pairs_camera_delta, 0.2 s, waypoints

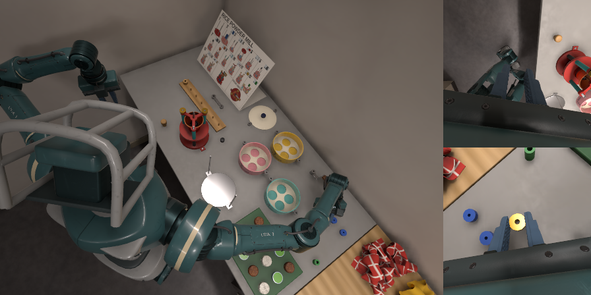R 429 317 972, -5 89 45, -99 0 -12, 25. L -398 -166 826, -9 42 90, 95 -24 21, 25. Base. Camera 1020, 9 -43 -90

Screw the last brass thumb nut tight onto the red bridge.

R: position x=-1 y=-1 z=-2 rotation rx=-6.8 ry=+1.0 rz=-0.4 grip=-25 | L: position x=+0 y=+0 z=+0 rotation rx=+0.1 ry=+0.0 rz=-0.1 | base forward=+0 left=+0 turn_left=+0.0
